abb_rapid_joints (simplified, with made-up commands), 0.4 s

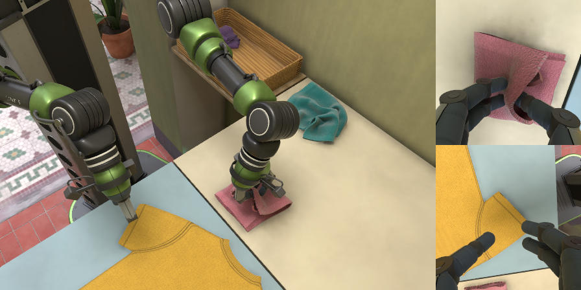R joints -7 -31 128 -22 -64 -145, 330 -229 111, 0 0 -100, -91 42 0, 32, tips 0 -25 146, 12 24 147, -12 24 146. L joints -26 20 70 27 -85 98, 530 -19 57, 7 21 -98, -28 -93 -22, 0, tips 0 8 143, 12 -9 145, -12 -9 145. Torso joints 746. Base. Camera 683 -412 776, -33 51 -79, 84 54 0
T_ROB_R: MoveAbsJ [-6.7,-30.5,128.0,-21.9,-63.5,-144.7], v10, fine, tool0;
T_ROB_R: g_MoveTo 32.3;
T_ROB_R: Set_thumb [0.0,-25.2,145.6];
T_ROB_R: Set_index [11.5,24.3,146.7];
T_ROB_R: Set_middle [-11.5,24.2,146.5];
T_ROB_L: MoveAbsJ [-26.0,19.7,70.1,26.9,-85.3,98.1], v10, fine, tool0;
T_ROB_L: g_MoveTo 0.2;
T_ROB_L: Set_thumb [0.0,8.2,142.6];
T_ROB_L: Set_index [11.5,-9.3,145.2];
T_ROB_L: Set_middle [-11.5,-8.8,144.8];
Set_torso [745.6];
Set_base [0.0,0.0,0.0];

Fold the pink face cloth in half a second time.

T_ROB_R: g_MoveTo 32.5;
T_ROB_R: Set_thumb [0.0,-25.1,145.5];
T_ROB_R: Set_index [11.5,24.6,146.8];
T_ROB_R: Set_middle [-11.5,24.3,146.5];
T_ROB_L: MoveAbsJ [-26.8,20.5,65.6,26.7,-81.5,97.0], v60, fine, tool0;
T_ROB_L: g_MoveTo 0.0;
T_ROB_L: Set_thumb [0.0,1.7,139.7];
T_ROB_L: Set_index [11.5,-2.4,142.2];
T_ROB_L: Set_middle [-11.5,-3.3,142.6];
Set_base [0.0,-0.2,0.0];
